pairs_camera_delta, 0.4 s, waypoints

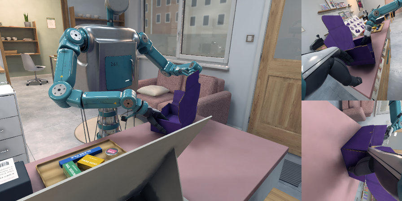R 62 140 878, 55 82 -16, 54 -21 81, 3, tips 16 50 122, 22 68 124, 5 69 125. L 208 -13 1134, -33 94 11, -5 -13 99, 57, tips 15 -11 124, 21 -83 126, 4 -83 125. Base. Camera 1223, 2 -95 -31

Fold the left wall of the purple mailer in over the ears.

R: position x=-2 y=+15 z=+4 rotation rx=-1.8 ry=+0.1 rz=-1.1 grip=-3 thumb thumb_x=+6 thumb_y=+33 thumb_z=-21 index index_x=-1 index_y=-20 index_z=-6 middle middle_x=+0 middle_y=-12 middle_z=-4 | L: position x=-5 y=-7 z=-30 rotation rx=+4.2 ry=+24.3 rz=-7.4 thumb thumb_x=+0 thumb_y=+0 thumb_z=+0 index index_x=+0 index_y=+0 index_z=-1 middle middle_x=+0 middle_y=+0 middle_z=+0 | base forward=+0 left=+0 turn_left=+0.0
